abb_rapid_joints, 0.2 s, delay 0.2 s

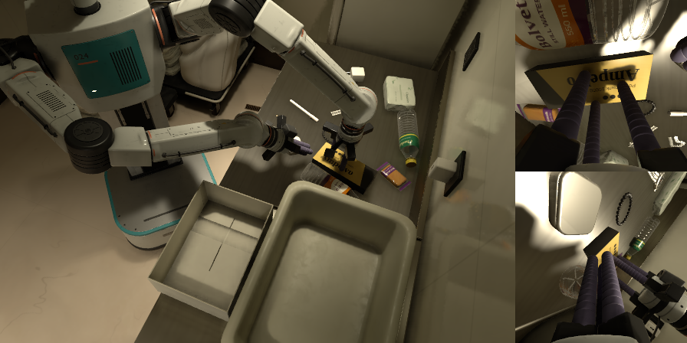R joints 87 -19 77 71 68 33 36, 479 479 60, 13 76 -63, -85 41 32, 9. L joints 131 8 -40 93 50 -56 -99, 544 568 47, 0 0 -100, -82 -57 0, 49. Torso joints 660. Camera 1053 69 1001, -50 21 -84, 39 92 0
T_ROB_R: MoveAbsJ [87.4,-19.0,77.5,70.6,67.7,33.0,35.5], vmax, fine, tool0;
T_ROB_R: g_MoveTo 9.0;
T_ROB_L: MoveAbsJ [130.5,7.8,-40.3,92.9,49.6,-55.6,-99.2], vmax, fine, tool0;
T_ROB_L: g_MoveTo 49.5;
Set_torso [660.1];

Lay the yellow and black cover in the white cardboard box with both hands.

T_ROB_R: MoveAbsJ [87.4,-18.9,77.4,70.7,67.6,32.9,35.6], vmax, fine, tool0;
T_ROB_R: g_MoveTo 7.1;
T_ROB_L: MoveAbsJ [126.7,10.7,-40.6,82.3,50.1,-62.2,-94.0], vmax, fine, tool0;
T_ROB_L: g_MoveTo 89.6;
Set_torso [661.3];
